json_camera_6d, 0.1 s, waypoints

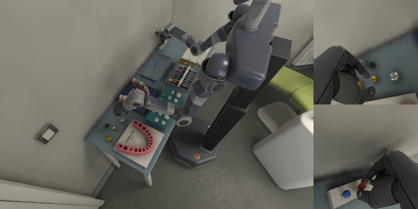R 55 -575 1529, 0 54 84, -30 -80 51, 2, tips 15 35 125, 16 60 125, 6 44 74, -10 40 66, -21 39 60. L -199 48 978, 0 54 84, 97 19 -12, 8, tips 15 -31 124, 15 -63 125, 6 -44 75, -10 -40 66, -21 -39 60. Base. Camera 1025, 0 -54 -84
{"right": {"position": [0.055, -0.575, 1.529], "rotation": [-0.954, 0.253, -0.161, -0.300, -0.803, 0.514], "gripper": 0.002, "thumb": [0.015, 0.035, 0.125], "index": [0.016, 0.060, 0.125], "middle": [0.006, 0.044, 0.074], "ring": [-0.010, 0.040, 0.066], "little": [-0.021, 0.039, 0.060]}, "left": {"position": [-0.199, 0.048, 0.978], "rotation": [0.226, -0.820, 0.525, 0.974, 0.190, -0.123], "gripper": 0.008, "thumb": [0.015, -0.031, 0.124], "index": [0.015, -0.063, 0.125], "middle": [0.006, -0.044, 0.075], "ring": [-0.010, -0.040, 0.066], "little": [-0.021, -0.039, 0.060]}, "base": [0.000, 0.000, 0.000]}

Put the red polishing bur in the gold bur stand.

{"right": {"position": [0.054, -0.578, 1.524], "rotation": [-0.957, 0.241, -0.159, -0.289, -0.809, 0.512], "gripper": 0.001, "thumb": [0.016, 0.042, 0.123], "index": [0.016, 0.054, 0.123], "middle": [0.006, 0.044, 0.071], "ring": [-0.010, 0.040, 0.063], "little": [-0.021, 0.039, 0.057]}, "left": {"position": [-0.199, 0.049, 0.978], "rotation": [0.238, -0.820, 0.521, 0.971, 0.201, -0.126], "gripper": 0.008, "thumb": [0.015, -0.030, 0.125], "index": [0.015, -0.064, 0.126], "middle": [0.006, -0.044, 0.075], "ring": [-0.010, -0.040, 0.066], "little": [-0.021, -0.039, 0.060]}, "base": [0.000, 0.000, 0.000]}
